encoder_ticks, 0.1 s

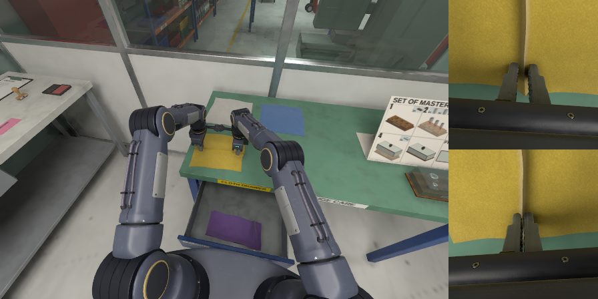R joints -23 87 -7 29 -12 71 -63, 639 49 863, 1 0 -100, 100 -1 1, 2. L joints 2 66 -6 55 -17 58 -85, 637 236 863, 0 0 -100, -100 0 0, 13. Torso joints 577. Base. Head 10 50. Camera 49 14 1586, 63 11 -77, 17 -98 0
1788,3041,1965,2383,1909,2855,1333,2,2068,2802,1979,2676,1851,2707,1079,13,577,0,0,2048,2162,2617

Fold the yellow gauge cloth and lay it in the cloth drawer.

1790,3046,1965,2383,1909,2853,1332,3,2070,2805,1978,2678,1851,2703,1079,8,576,0,0,2048,2161,2617
